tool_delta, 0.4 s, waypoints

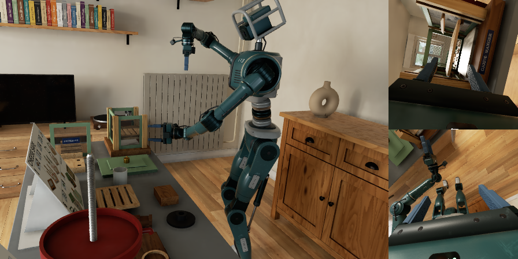R -38 134 1751, 0 100 0, -1 0 100, 110. L -217 493 1633, -100 4 4, 4 100 1, 67. Base. Camera 593, 2 27 96, 100 -6 0

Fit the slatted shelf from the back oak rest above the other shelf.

R500500500500500500500 L361502446489492496523 B500500500
